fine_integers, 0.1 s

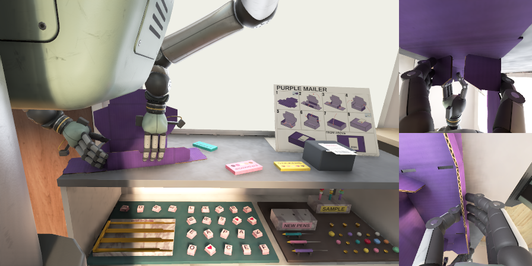R 493 -43 757, 0 10 -99, -96 -29 -3, 0, tips 0 -8 144, 23 7 146, 0 7 146, -23 7 146. L 521 107 757, 3 -83 -56, 100 2 2, 123, tips 0 73 145, 23 -62 149, 0 -68 147, -23 -74 145. Base. Camera -163 -166 1029, 96 -4 -28, -4 -100 4
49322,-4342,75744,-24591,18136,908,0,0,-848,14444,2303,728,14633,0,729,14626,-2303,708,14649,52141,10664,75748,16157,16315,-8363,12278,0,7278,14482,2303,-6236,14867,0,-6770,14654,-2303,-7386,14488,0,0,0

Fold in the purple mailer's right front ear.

49361,-4326,75765,-24584,18137,902,10,0,1570,13073,2303,-639,14048,0,-535,14057,-2303,-766,14059,52024,10698,75440,16187,16309,-8329,12505,0,7478,14581,2303,-6536,14867,0,-7370,14554,-2303,-8386,14088,-3,-19,0
